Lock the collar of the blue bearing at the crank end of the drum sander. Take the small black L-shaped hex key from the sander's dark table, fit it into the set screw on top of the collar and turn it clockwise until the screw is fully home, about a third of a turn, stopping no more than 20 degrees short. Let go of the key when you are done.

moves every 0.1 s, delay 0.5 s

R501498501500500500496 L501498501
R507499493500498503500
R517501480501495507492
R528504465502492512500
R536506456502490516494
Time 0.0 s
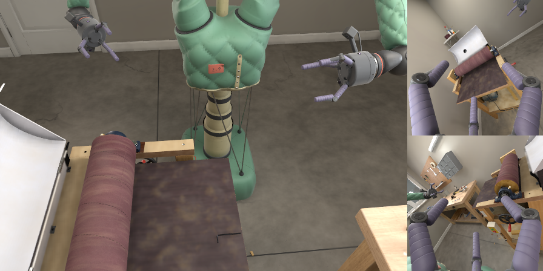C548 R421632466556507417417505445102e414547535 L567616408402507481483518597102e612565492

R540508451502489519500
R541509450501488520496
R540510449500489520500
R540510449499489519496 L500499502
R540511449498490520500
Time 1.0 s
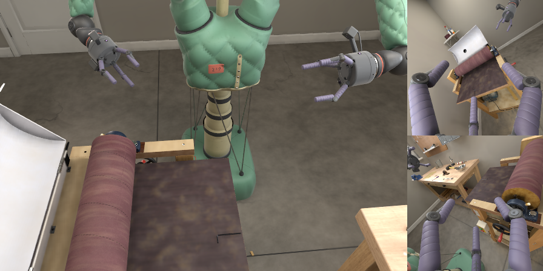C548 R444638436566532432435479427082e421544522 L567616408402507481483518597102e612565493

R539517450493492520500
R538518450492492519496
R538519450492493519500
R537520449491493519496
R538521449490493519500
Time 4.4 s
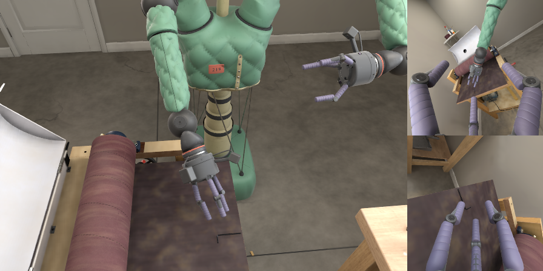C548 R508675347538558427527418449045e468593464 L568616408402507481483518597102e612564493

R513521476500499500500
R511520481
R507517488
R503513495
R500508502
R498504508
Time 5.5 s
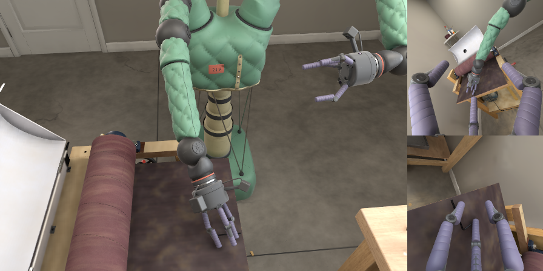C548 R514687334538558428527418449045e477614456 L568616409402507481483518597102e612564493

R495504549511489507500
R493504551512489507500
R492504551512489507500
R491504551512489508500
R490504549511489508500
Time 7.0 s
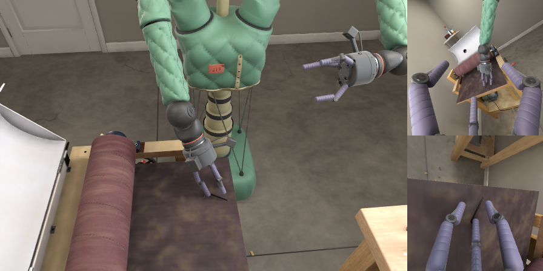C548 R507688374540582460559443443045e462580463 L568616409402507481483518597102e612564493

R498487503
hold
hold
hold
hold
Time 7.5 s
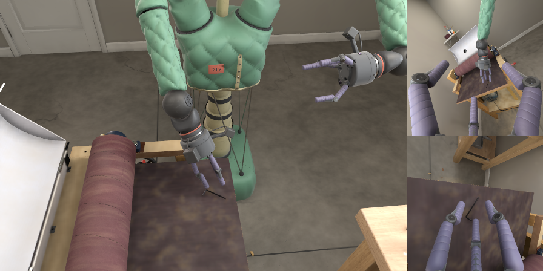C548 R506677376540583461560444443045e461571466 L568616408402507481483518597102e612564493

hold
R499498501
R500498500
hold
hold
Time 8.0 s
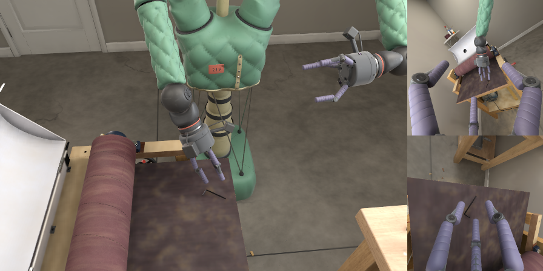C548 R506676376541583462560444443045e461571466 L568616408402507481483518597102e612564493

hold
R501500495499498504500
R503503487499497508500
R505507479498494514500
R507510474497492518500
R506512473496491522500
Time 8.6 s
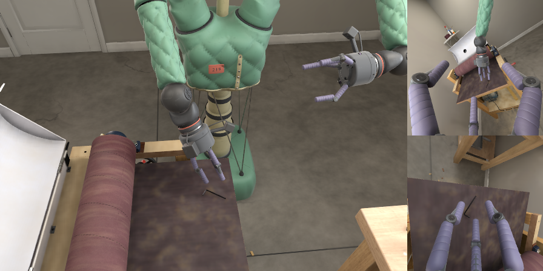C548 R506676376541583461560444443045e461571466 L568616408402507481483518597102e612564493

R505512476496491523500
R503511481496492523500
R502511486496492522500
R501511491497493517500
R499510495498495512500
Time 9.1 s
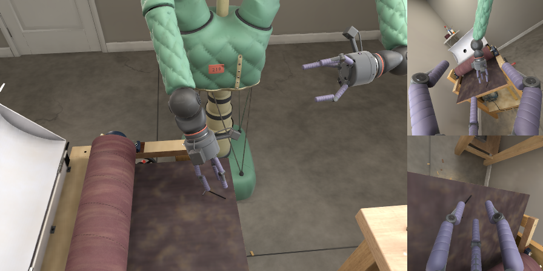C548 R508678370532587462570452448045e467576463 L568616408402507481483518597102e612564493

R499510498498497507500
R499510501
R502508506
R504503510500500500500
R507502516
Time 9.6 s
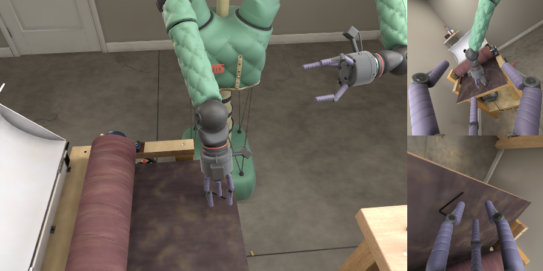C548 R510684361508592461588475460045e479587459 L568616408402507481483518597102e612564493

R508502520
R506501523
R503500525
R499499525
R497498522
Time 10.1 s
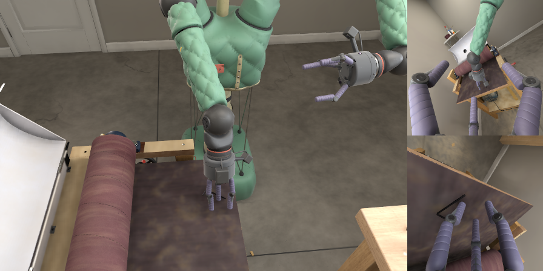C548 R510687361503591459590480462045e481590459 L568616409402507481483518597102e612564493

R497492514
R499484506
R500469502
R500460502
R499466502
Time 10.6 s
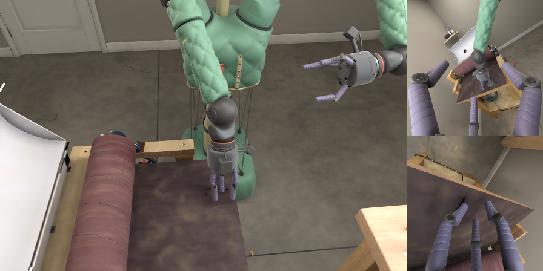C548 R513688370503591459590480462044e480582461 L568616408402507481483518597102e612564493

hold
hold
R499498501
hold
hold
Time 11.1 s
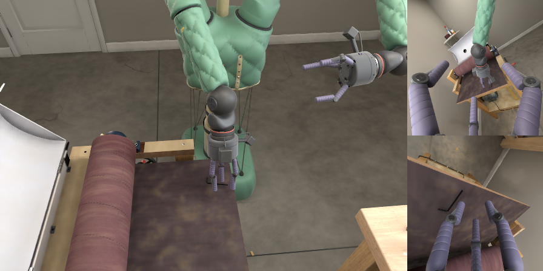C548 R512680373503591459590480462045e479575464 L568616408402507481483518597102e612564493

R501508497
R502518493
R502527492
R500527494
R499522497
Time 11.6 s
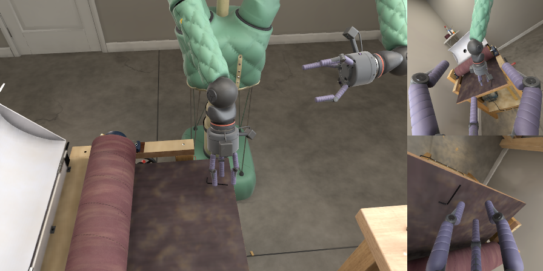C548 R512676373503591460590480462045e479572465 L568616408402507481483518597102e612564493

R499516501
R500508508
R501503515
R500502522
R500500523
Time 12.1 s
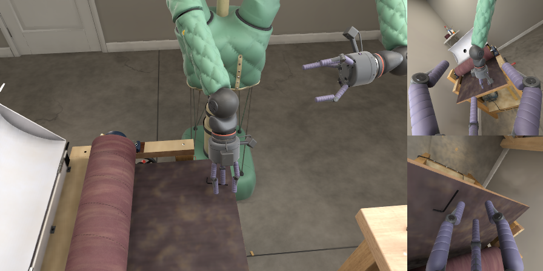C548 R513683370503592460590480462045e480579462 L568616408402507481483518597102e612564493

R499493517
R500484508
R499469502
R499460502
R499467502
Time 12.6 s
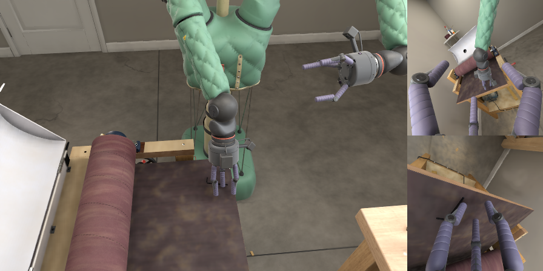C548 R513688373503591459590480462044e480580462 L568616408402507481483518597102e612564493

R500481503
hold
hold
hold
hold
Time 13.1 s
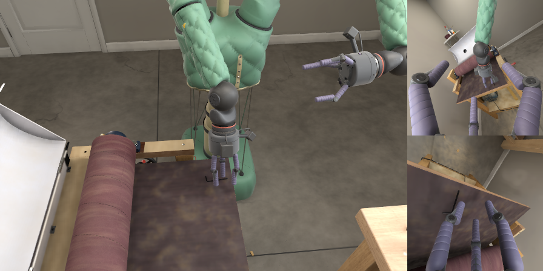C548 R513680377503591459590480462045e479572465 L568616408402507481483518597102e612564493

R490492506500498501497 L493503499500500498490
R479486510499495503495 L487509495500501495481
R464477517499491505500 L475520490499502490500
R454472522499488507500 L465529485499503485472
R447468526500486509500 L458538482499503481500
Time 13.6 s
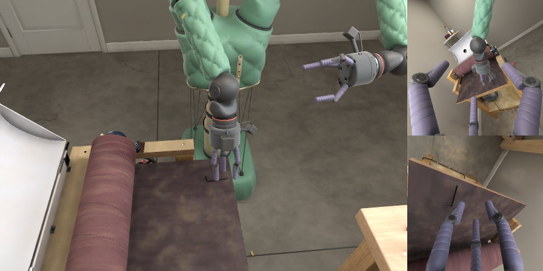C548 R514676377503591460590480462045e478569467 L568616408402507481483518597102e612564493

R444469527500485510496 L455542480499504478489
R443471528500485510500 L455544480499504477500
R442473528500485511500 L455545480499504475488
R441475529500485511500 L456546480499504474500
R441477529500485511496 L456546480498504472488
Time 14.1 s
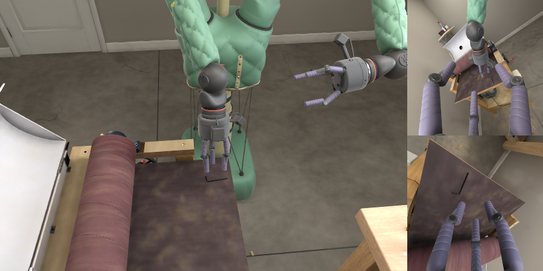C548 R504669382502591459594484471041e471562471 L561622405403516483487520597074e609566490

R440480529501484511500 L458547481498505470500
R439483529501484512497 L459548482498506468488
R439486530501484512500 L462550483498506465500
R439489530501484513500 L465550484498506462488
R439492530502484513500 L471547487498506462500
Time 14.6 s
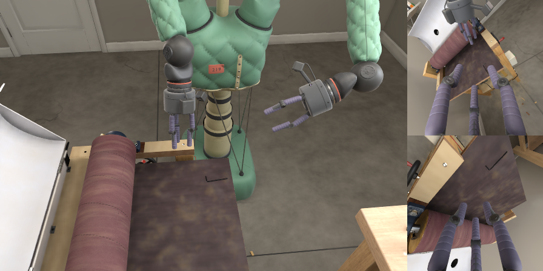C548 R478657394498591458600500495035e454546487 L540644395415551490502523597052e592572478

R441494529502484513496 L478541489498506466488
R452496524502487510500 L486532493498504476500
R466497518501491507500 L493522497
R481498511501495505500 L498512500
hold
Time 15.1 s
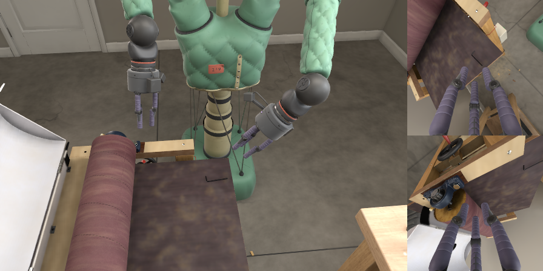C548 R454651405493590457597515516030e444540498 L525664388444583495521520596028e574579471

hold
hold
R500498501
hold
hold
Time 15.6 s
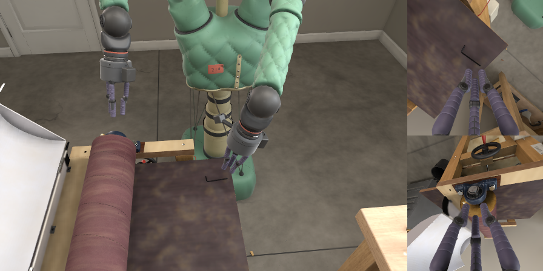C548 R435650415489590457590528534026e438537507 L518677384473596495531513594016e558590467

R501498502
hold
hold
R502499501 L501497503
R503499501 L502497503
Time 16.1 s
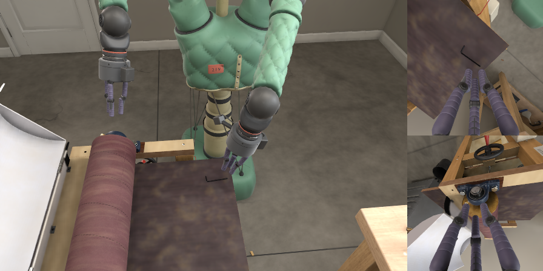C548 R434650415488590458590529534026e437537507 L518678385473596495531514594016e558590467

hold
R502498502
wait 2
L498508502
L496519502
L494527502
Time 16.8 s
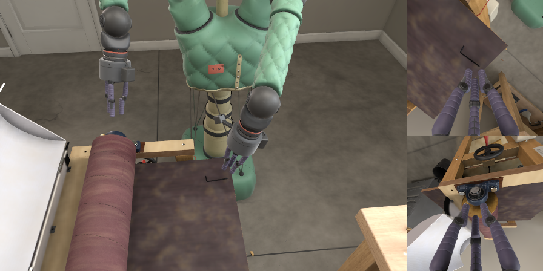C548 R434650415488590458589529534026e438537507 L518678385473596495531514594016e558589468

L494527501
L495521501
L496516501
L498509501
L499505501
L500503502
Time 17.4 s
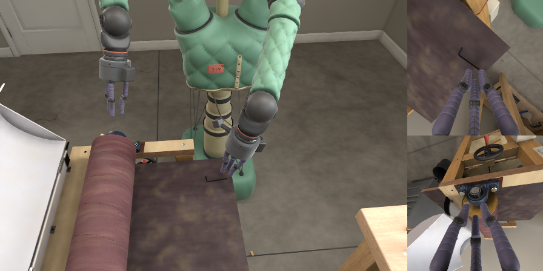C548 R434650415488590458589529534026e438537507 L517683385473596495531513594016e557593467

hold
hold
L500503503500500500492
hold
hold
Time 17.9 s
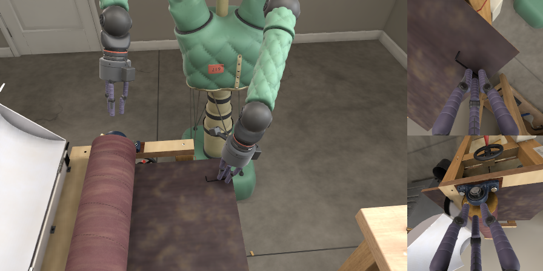C548 R434650415488590458589529534026e438537507 L515690384473596495531514594015e555599466

hold
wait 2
L500496502
L501485503
L503473503
L507462502
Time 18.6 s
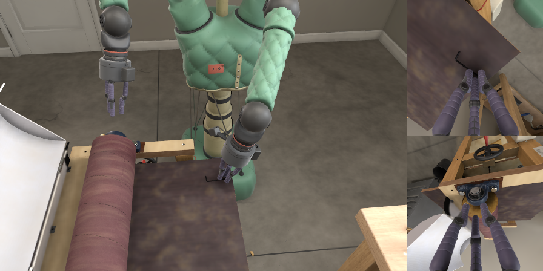C548 R434650415488590458589529534026e438537507 L515690385473596495531514594006e555599466

L508467503
L506479503
hold
hold
hold
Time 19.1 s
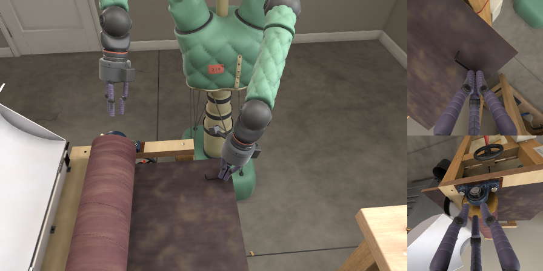C548 R434650415488590458590528534026e438537507 L515687385473596495531514594005e555596466

hold
R507491512499495500500 L501495502500501501500
R513483522498489500500 L500490503501502503500
R520474534496483500500 L499483505502505506500
R524470541496480499500 L497475508503507508500
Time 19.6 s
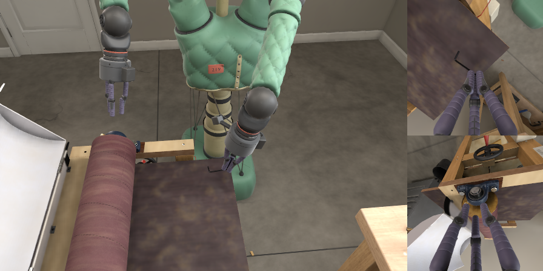C548 R434650415488590458589529534026e438537507 L516679385473596495531514594005e557590468

R524471541495478499500 L494469514504509511500
R523473538496478499500 L491465519505511513500
R521477533496479500500 L488465526505512514500
R520479530496480500500 L485465530505513514500
R519481528496481500500 L483466535505512514500
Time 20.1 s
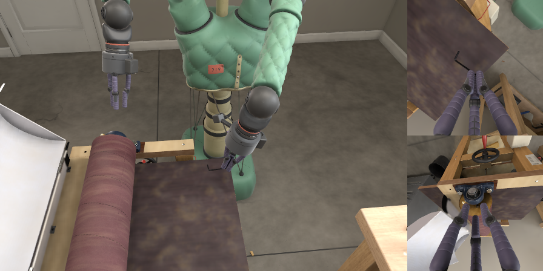C548 R437646421492589455586529543026e438533514 L516676385470595497533513593005e558589468

R519482528497481499500 L480465540505513515500
R518482527496480499500 L478465544506513515500
R519483526496478499500 L474467550506514516500
R519484524495476499500 L472468553506514516500
R519485522495476499500 L469470557506515517500
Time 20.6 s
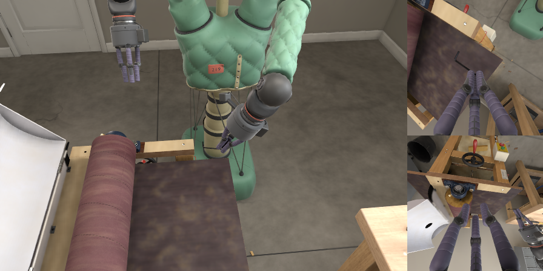C548 R446635436507586449569533565026e440525534 L512663393454588509545515588005e562582469

R518487521495476499500 L468472558507515517500
R517489519495476500500 L468476558507515517500
R515491517495475500500 L468479557507516517500
R514493514495475500500 L469484553507516517500
R513495511495476500500 L471489547507515517500
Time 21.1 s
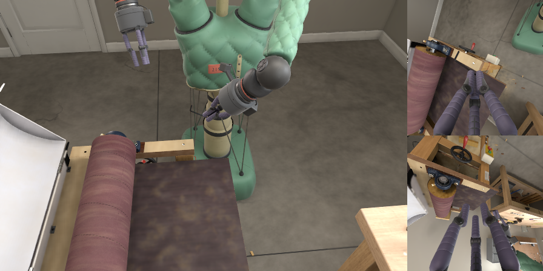C548 R454629447523583449547536580026e442523547 L502649412439575526558520579005e564571474

R512498508495476499500 L476494537506513515500
R511500506495476499500 L482498528505510512500
R509501504496479499500 L487499519503507508500
R507501503497484500500 L490501514
R505501502498490500500 L494501509
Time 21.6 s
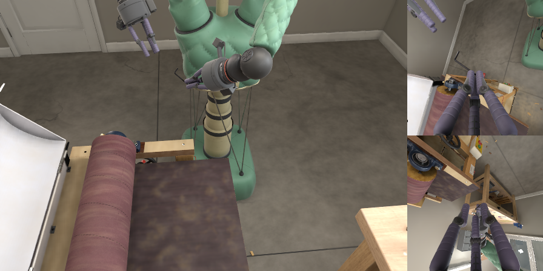C548 R461625455541579455516542589026e444522551 L488639436431556546568528567005e562564478

R503500502499494500500 L498500506
hold
hold
hold
hold
